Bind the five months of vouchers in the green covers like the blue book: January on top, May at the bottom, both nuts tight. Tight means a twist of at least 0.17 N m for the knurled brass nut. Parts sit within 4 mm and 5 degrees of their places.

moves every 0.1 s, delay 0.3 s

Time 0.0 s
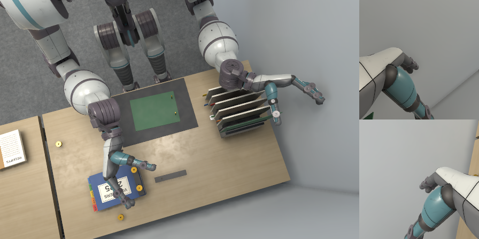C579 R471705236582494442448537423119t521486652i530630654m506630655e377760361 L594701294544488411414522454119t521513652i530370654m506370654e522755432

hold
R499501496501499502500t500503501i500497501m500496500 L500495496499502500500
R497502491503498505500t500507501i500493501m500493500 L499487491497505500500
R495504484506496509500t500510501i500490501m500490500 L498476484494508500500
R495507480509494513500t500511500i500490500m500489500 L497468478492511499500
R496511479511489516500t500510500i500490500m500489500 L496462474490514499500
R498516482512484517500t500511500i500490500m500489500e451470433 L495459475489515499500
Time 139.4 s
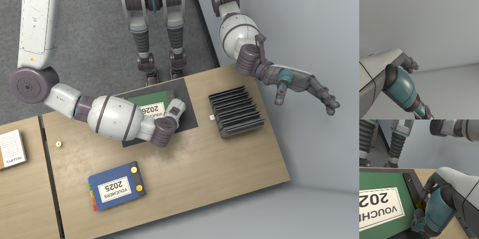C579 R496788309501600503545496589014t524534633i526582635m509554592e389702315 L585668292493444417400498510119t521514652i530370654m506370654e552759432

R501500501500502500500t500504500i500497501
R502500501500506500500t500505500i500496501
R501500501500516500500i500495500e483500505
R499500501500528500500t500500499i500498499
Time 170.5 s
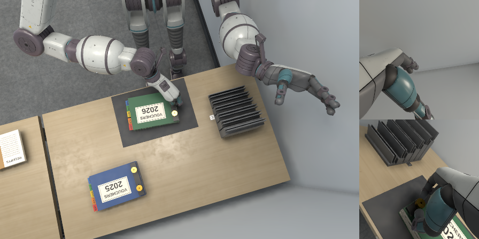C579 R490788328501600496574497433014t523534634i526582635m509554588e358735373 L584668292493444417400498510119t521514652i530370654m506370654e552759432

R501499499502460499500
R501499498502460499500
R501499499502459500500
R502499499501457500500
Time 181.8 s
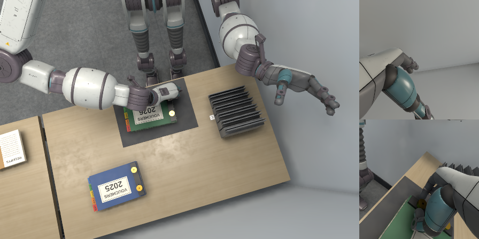C579 R488788328502600501585498552013t524534633i526582635m508554593e361707333 L584668292493444417400498509119t521514652i530370654m506370654e552759432

R502499501501476501500
R501499500501490501500
hold
hold
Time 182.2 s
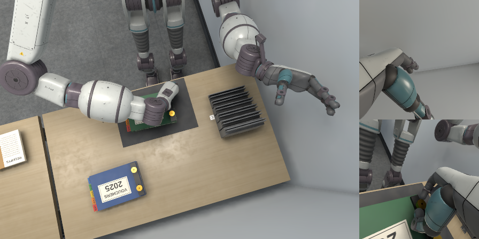C579 R489788328502600503550497587013t524534633i526582635m508554593e373706325 L585668292493444417400498510119t521514652i530370654m506370654e552759432

R500500501500502501500t500502500i500499500
R500500500499506501500t500505500i501496501
R500500500499516500500
R499500500499527499500t500499500i500499500
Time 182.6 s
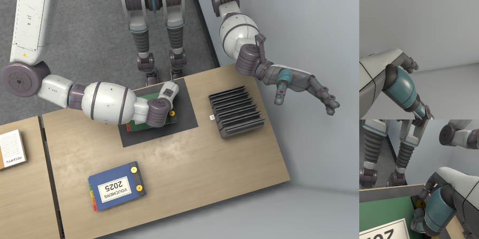C579 R489788328501600504547496588013t524534633i526582635m508554593e376706323 L584668292493444417400498510119t521514652i530370654m506370654e552759432

R498500501500538499500t500503498i500497498m500500499
R498500501500545499500t501511495i501491495m500500496
R499499500499546499500t502519492i503484492
R499499500499543499500t503518492i503484492m500500496
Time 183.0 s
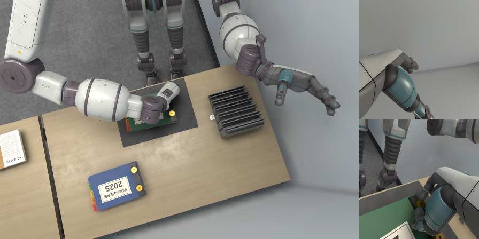C579 R489788327501600502569498572010t524536633i526579635m508554593e370706327 L585668292493444417400498510119t521514652i530370654m506370654e552759432

R500498500499541498500t503518493i503484493m500500496
R500498500499541498500t503516493i503485493m500500496
R500498501498541499500t502515494i502486494m500500496
R500499500498542499500t502513495i502488495m500500496
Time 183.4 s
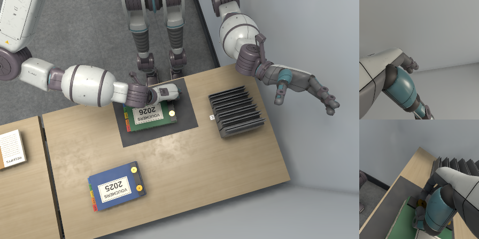C579 R488788327501600501599498511006t524539632i527577634m509554588e354711343 L585668292493444417400498510119t521514652i530370654m506370654e552759432

R500499500498543499500t502511496i502490496m500500496
R500499499498545500500t502510496i502491496m500500496
R500499499498549500500t501508497i501492497e527549559
R500499499498553500500t501507497i500494497m500501498
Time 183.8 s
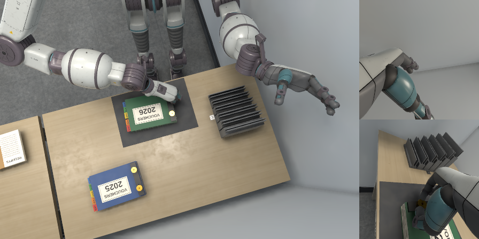C579 R488788328502600499589498454006t524539633i527577635m509554582e351726363 L584668292493444417401498510119t521514652i530370654m506370654e552759432

R499499500498556500500t501506497m500502498
R499499500499557501500i501495497e568548558
R499499500499557502500t501506498
R499499500499557502500t500507498e582533542
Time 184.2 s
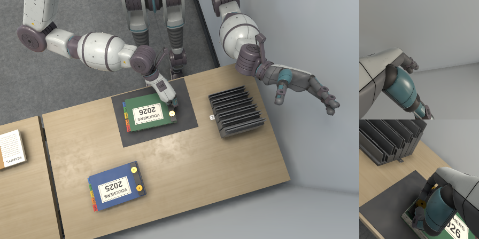C579 R488789328502600498537497407008t524538633i526577635m509555579e366746388 L584668292493444417400498510119t521514652i530370654m506370654e552759432

R499500502499551502500t500508497i500493497
R499499502499542502500t500507497
R499499502499528502500t500503499i500497499e543508513
R499500502499513502500t501500500i501500500
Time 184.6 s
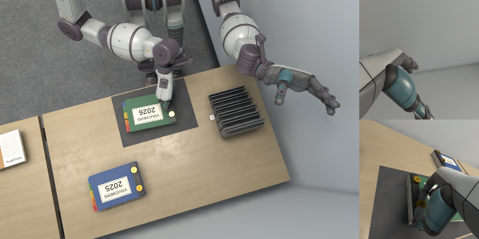C579 R487789328500600497461497408009t524538633i527578635m509556578e397759406 L585668292493444417400498510119t521514652i530370654m506370654e552759432

R498500501500495502500t501499500i501501500
R498500500500478501500t500499500
R499500499500463500500t500499500i500501500e442488479
R499500499500451500500t500498500i500502500
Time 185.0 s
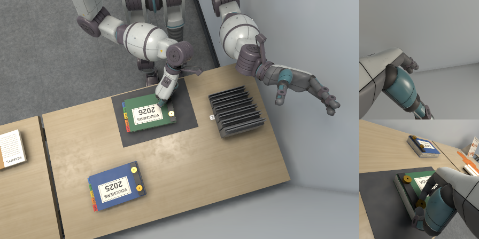C579 R487789329497600497443496418010t525537633i527579635m509556578e406761409 L585668292493444417400498510119t521514652i530370654m506370654e552759432

R499499498500445500500t500498500i500502499e419470459
R500499499501443499500
R501499499502443498500m500500502e427453446
R501499500502443498500i499501500m500499506
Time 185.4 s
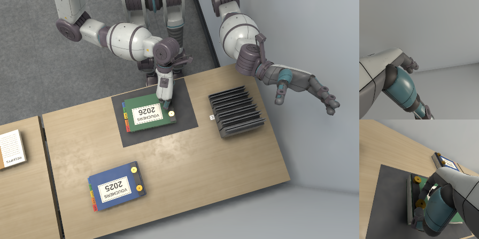C579 R487789328497600496491496400012t525536633i527580635m509556578e388757402 L584668292493444417400498510119t521514652i530370654m506370654e552759432

R500499499502447498500t499499500i499501501m500500507
R500500500502452498500m500500507e465449441
R500499499502456498500t499500500m500500507
R500499499502457499500m500499506
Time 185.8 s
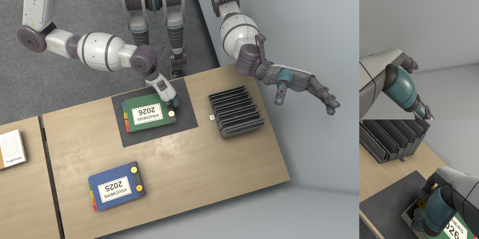C579 R487789328499600496565497424013t525535633i527582634m509556582e360740381 L584668292493444418400498510119t521514652i530370654m506370654e552759432

R501499499502458499500m500499505
R501499498502459499500m500499503
R501499498503459499500
R501498499502459500500
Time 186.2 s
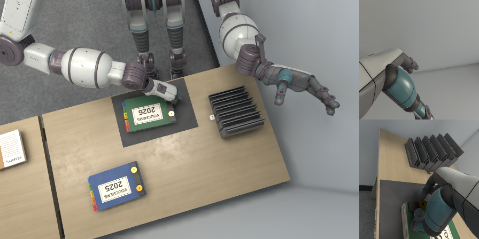C579 R487789328501600497597498476014t524534633i526582635m508555591e351721357 L584668292493444417400498509119t521514652i530370654m506370654e552760432

R502499499502458500500e528483463
R502499500502456500500
R502499501502455500500t500502500i500497500
R502499501502457501500t500505500i500495500
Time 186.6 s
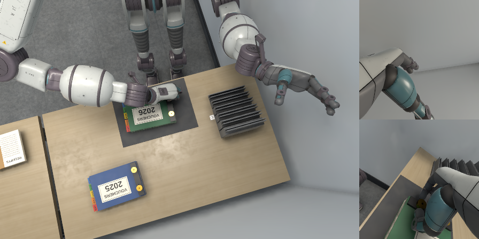C579 R488788327502600499592498540013t524534633i526582635m508554593e358705334 L584668292493444417400498509119t521514652i530370654m506370654e552759432

R503499501501468501500i500495500
R503499501501495501500t500499500i500499500
R501499502501521501500t500505497i501494497m500500498e483500510
R499499502500537500500t501514493i502488493m500499496
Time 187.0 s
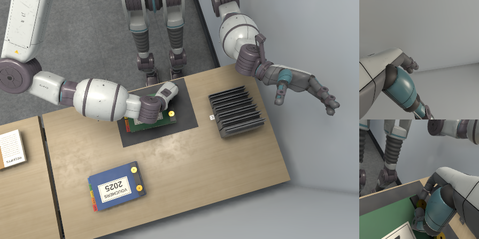C579 R488788327502600502559497581010t524537633i526579635m508554593e369704325 L584668292493444417400498510119t521514652i530370654m506370654e552759432

R499499502499544499500t502519491i503484491
R500498502500544499500t503516493i503487493m500500496
R500498501500541499500t504516494i503486494m500500496
R501498501499539498500t504515495i502488495m500500496
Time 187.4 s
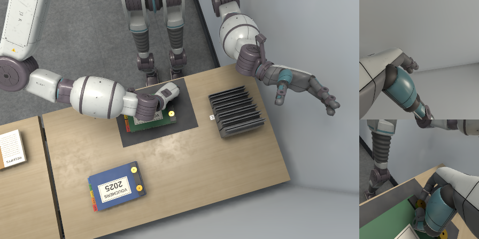C579 R488789327501600501585499552007t523537632i527576634m509554589e362705331 L584668292493444417400498510119t521514652i530370654m506370654e552759432

R501498501498539499500t504514495i501489496m500500496
R501498502499540499500t504513495i501491496m500500496
R501498501499541499500t504511496i501493497m500500496
R501498501498542499500t504509497i501494498m500500496
